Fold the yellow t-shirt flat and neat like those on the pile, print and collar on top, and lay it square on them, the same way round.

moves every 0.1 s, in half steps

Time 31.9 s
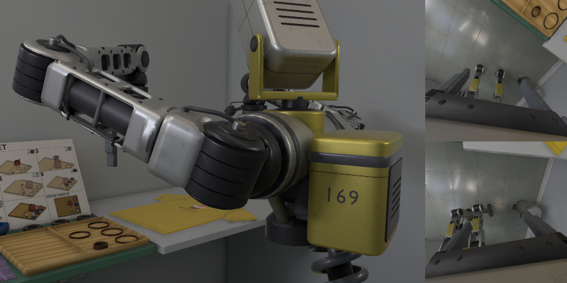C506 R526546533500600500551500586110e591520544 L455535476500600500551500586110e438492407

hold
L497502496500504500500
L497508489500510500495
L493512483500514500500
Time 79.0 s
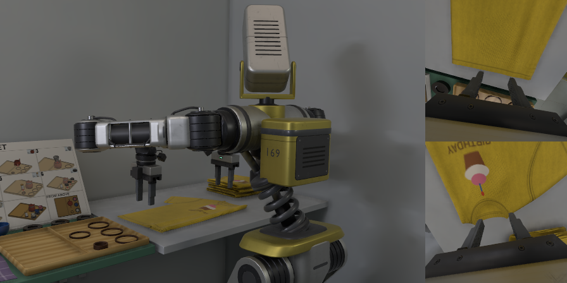C506 R510589665498600502429497570055e583537656 L442589597498600502571503430055e419527528

R458520546496502495500 L454520544495500497500
R463522539 L462522538496500498500
R472520532500500500500 L471522530
R479518523 L478518520
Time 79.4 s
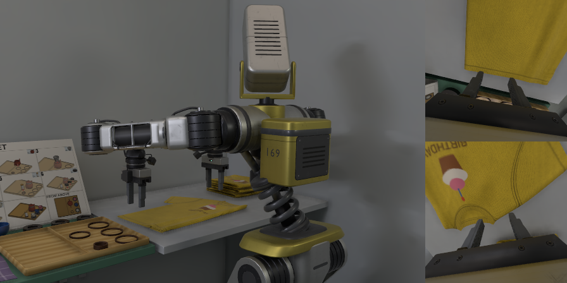C506 R502593673500600499429501570055e571538655 L434594605500600499571499429055e422529535

R489510512 L487510511
R496504503
hold
hold
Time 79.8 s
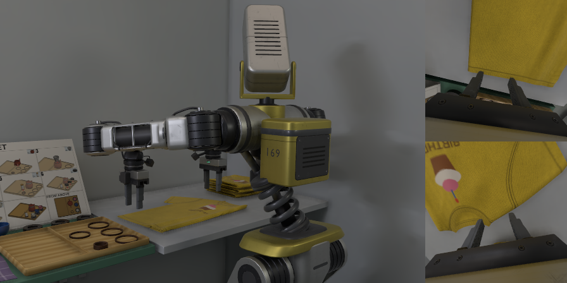C506 R500595675500600500429500570055e569539655 L432595606500600500571500429055e422530536

R498514499 L503514499e500498500
R497530496 L505528496
R497538496 L504536497
R498536499 L501538498
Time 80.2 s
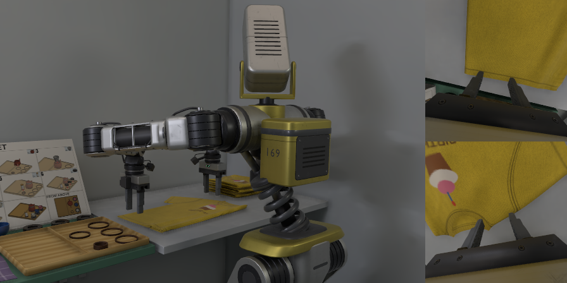C506 R500600674500600500429500570055e569541654 L433600606500600500571500430055e422531536

R500534500 L501536498
R502528501 L500528500
R500516500 L500516500
R500506500
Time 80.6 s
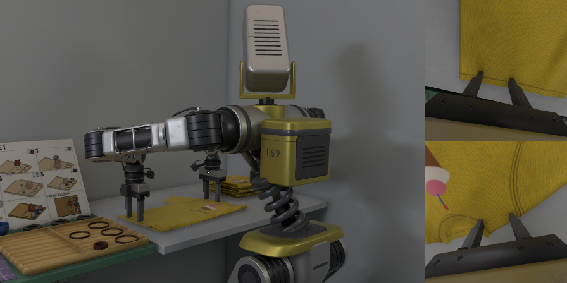C506 R500606674500600500429500570055e568544654 L433606606500600500571500429055e423534537

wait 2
L500500500
R500502500 L500502500
L500506500
R500504500 L500508500
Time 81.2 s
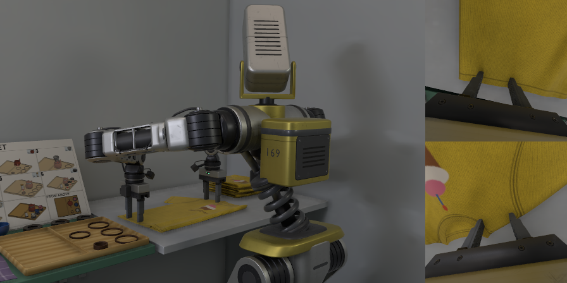C506 R500606674500600500429500570055e568544654 L433606606500600500571500429055e423534537

R500504500 L500508500
R500504500 L500510500
R500504500
R500506500
hold
R500506500
hold
R501508498 L501508498
